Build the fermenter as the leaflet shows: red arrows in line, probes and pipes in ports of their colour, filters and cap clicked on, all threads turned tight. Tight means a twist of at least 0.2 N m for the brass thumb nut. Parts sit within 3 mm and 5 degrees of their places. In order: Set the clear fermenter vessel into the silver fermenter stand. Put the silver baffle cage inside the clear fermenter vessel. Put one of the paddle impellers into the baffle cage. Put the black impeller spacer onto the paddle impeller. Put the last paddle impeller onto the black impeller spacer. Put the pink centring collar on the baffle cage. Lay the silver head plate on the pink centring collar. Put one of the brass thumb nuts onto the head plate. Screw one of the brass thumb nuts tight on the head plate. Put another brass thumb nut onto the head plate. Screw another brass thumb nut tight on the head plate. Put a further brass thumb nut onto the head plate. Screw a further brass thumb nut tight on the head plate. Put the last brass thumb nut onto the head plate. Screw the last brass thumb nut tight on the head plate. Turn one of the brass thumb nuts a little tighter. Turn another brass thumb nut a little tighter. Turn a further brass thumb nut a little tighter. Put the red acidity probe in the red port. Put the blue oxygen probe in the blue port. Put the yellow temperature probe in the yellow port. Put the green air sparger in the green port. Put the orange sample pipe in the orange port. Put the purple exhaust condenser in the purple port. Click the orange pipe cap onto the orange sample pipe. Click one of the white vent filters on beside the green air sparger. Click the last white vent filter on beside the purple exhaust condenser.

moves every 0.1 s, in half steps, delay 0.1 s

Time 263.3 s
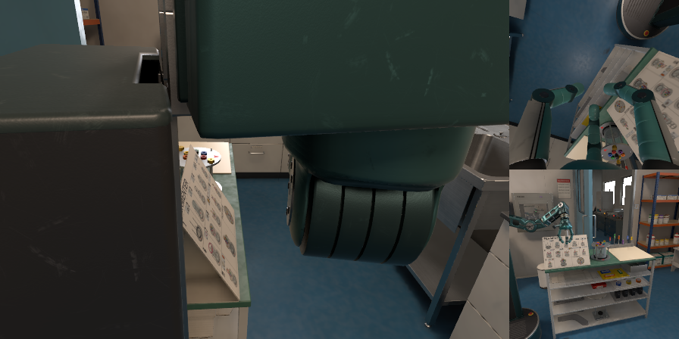C525 R556584448500600500400500495036t500473653i523513652m477513652e529557388

B452503449
R500502502 B457503455
B463502461
B468502468
R503500501 B474501475
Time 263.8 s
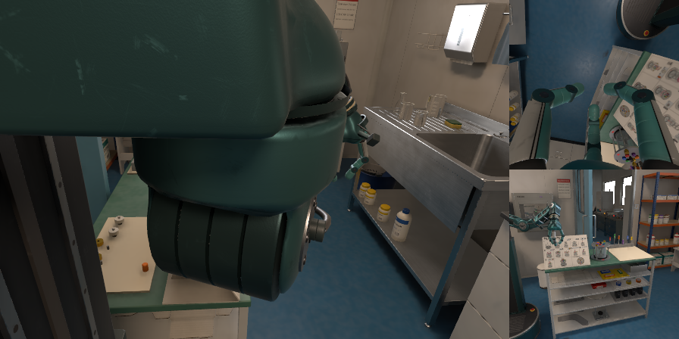C525 R558584433500600500401500512036t500473653i523513652m477513652e523557379

R501500502 B480501483
R499500503 B487501489
B493501493
B495501500
B490501510
